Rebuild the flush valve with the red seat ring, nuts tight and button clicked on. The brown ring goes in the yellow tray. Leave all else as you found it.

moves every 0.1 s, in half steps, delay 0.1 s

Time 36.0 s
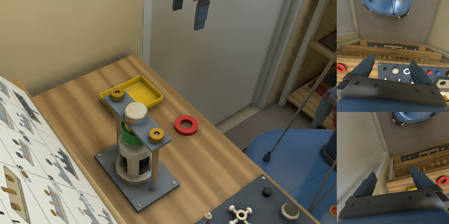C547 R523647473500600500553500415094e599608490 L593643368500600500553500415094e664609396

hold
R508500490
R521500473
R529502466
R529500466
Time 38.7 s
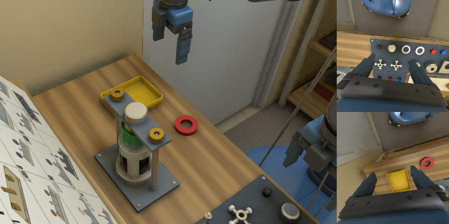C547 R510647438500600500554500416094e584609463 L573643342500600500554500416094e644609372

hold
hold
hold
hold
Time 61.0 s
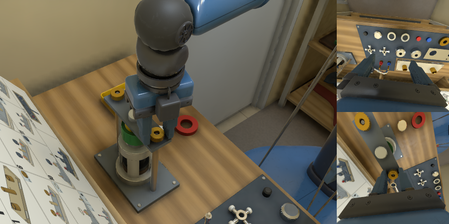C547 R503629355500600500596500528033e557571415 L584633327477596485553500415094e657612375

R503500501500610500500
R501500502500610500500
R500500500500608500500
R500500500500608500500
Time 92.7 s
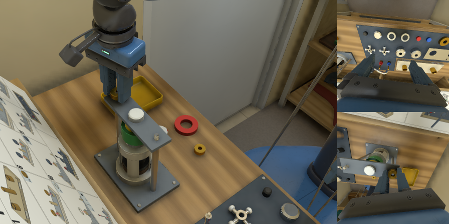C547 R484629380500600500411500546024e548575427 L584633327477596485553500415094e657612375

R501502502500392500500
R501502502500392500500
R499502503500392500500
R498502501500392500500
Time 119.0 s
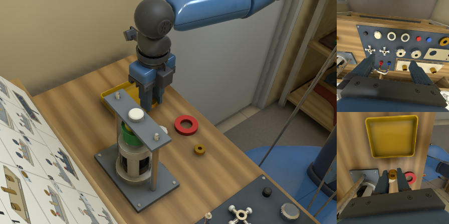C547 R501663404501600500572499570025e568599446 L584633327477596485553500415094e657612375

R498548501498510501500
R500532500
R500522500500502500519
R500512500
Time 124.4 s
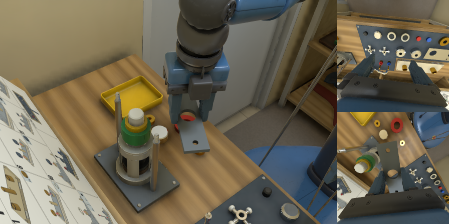C547 R519628365500600500599500513043e567588424 L584633327477596485553500415094e657612375

R537560496500536500500
R533562496500534500500
R530566496500534500500
R527566498500534500500
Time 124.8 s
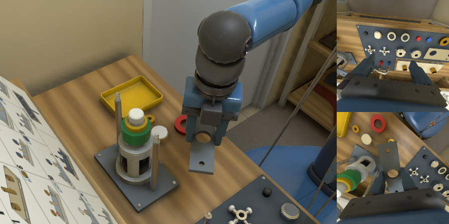C547 R527642364500600500599500485043e573593427 L584633327477596485553500415094e657612375

R522566498500534500500
R518568499500534500500
R513570499498534501500
R511570498498534501500
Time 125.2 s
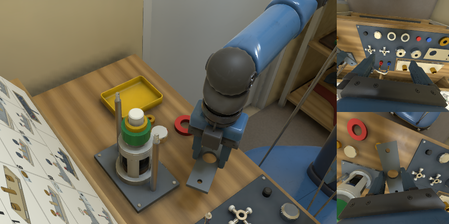C547 R531657363500600501591500459043e577595428 L584633327477596485553500415094e657612375

R509568499500532500500
R504558500500524500500
R502548499498514501500
R500534500
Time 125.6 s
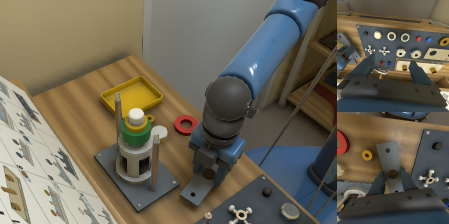C547 R533671363500600500581500441043e577595427 L584633327477596485553500415094e657612375

R500524500500500500517
R500512500
hold
hold
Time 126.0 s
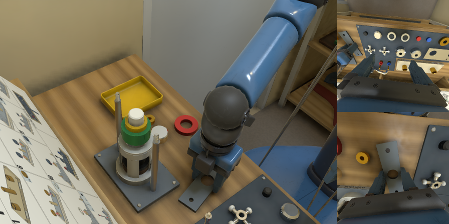C547 R533676363500600500580500440043e576593426 L584633327477596485553500415094e657612375

hold
hold
hold
hold
R500478500
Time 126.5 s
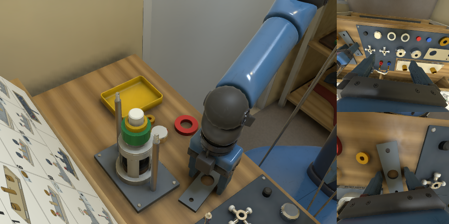C547 R533676363500600500580500440060e576593426 L584633327477596485553500415094e657612375

R498456501498502501500
R493446504488506507500
R487444510479508515517
R479444520476510519500
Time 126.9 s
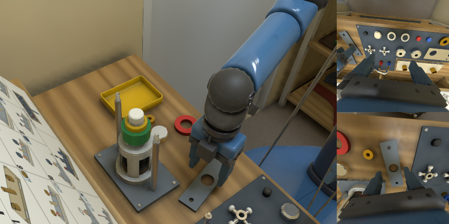C547 R531666363496600494578500438060e579597430 L583633327477596485553500415094e657612375

R473448526476512522500
R467452527474512523500
R462456530475512525500
R456460532475512525500
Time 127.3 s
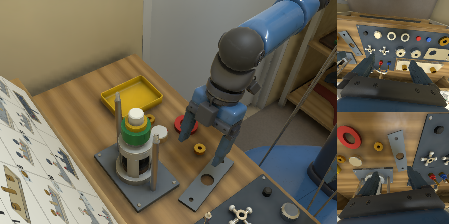C547 R525654369478595476573500432077e586605444 L584633327477596485553500415094e657612375

R453464531475512525500
R448468530478512525500
R445474524478510525500
R439482511478510525500
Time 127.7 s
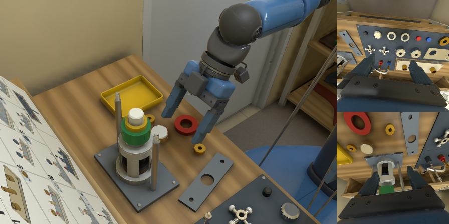C547 R514646375458583463567500425077e592609454 L584633327477596485553500415094e657612375

R434494496480510524500
R433510475487508517500
R438522460
R450522460
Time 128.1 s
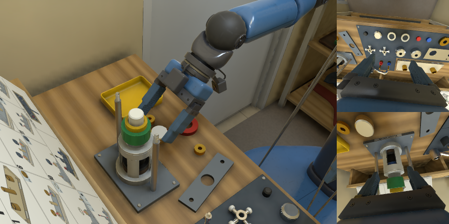C547 R500646373445571456562500421077e591609455 L584633327477596485553500415094e657612375

R462518469
R475512478
R484508486
R491502494
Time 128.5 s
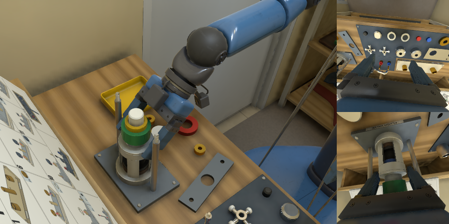C547 R492650366444571457562500421077e583606448 L583633327477596485553500415094e657612375

hold
hold
R500502500500500500481
hold
hold
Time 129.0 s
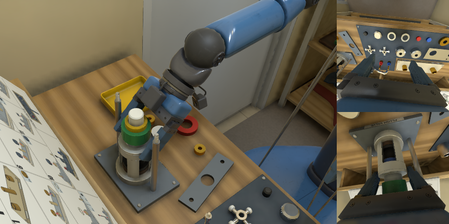C547 R491650366444571457562500421077e582605447 L584633327477596485553500415094e657612375

hold
hold
hold
R502484499
R502464499
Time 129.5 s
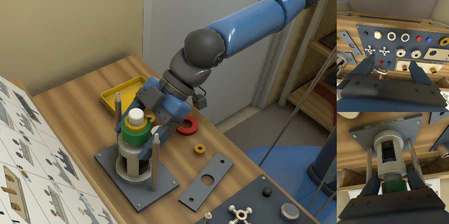C547 R491650366444571457562500421069e581605447 L584633327477596485553500415094e657612375

R500438500
R500416500
R500402500
R500398500
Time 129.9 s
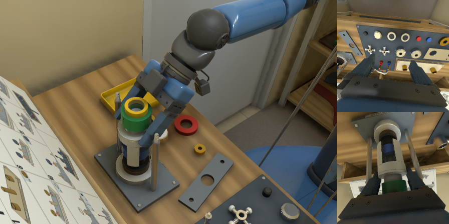C547 R492637366445571456562500421069e581605446 L584633327477596485553500415094e657612375

R500396500
R498396501
R498402501
R494408506
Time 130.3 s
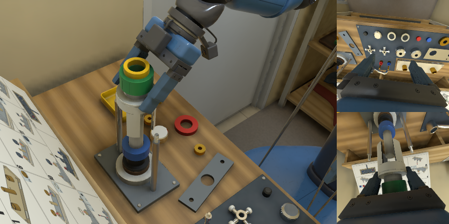C547 R492614366445571456562500421069e577602443 L584633327477596485553500415094e657612375

R475422525
R453440543
R438472559
R428504567
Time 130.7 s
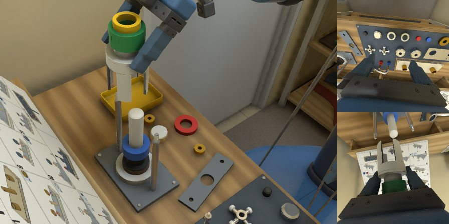C547 R486596371445571457562500421069e570598440 L584633327477596485553500415094e657612375

R432538565
R443562556
R454580544
R465590535
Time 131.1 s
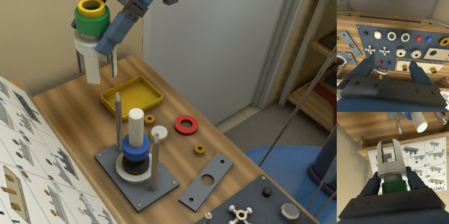C547 R471603385445571456562500421069e565598447 L583633327477596485553500415094e657612375

R473596528
R480602521
R486604516
R490604511
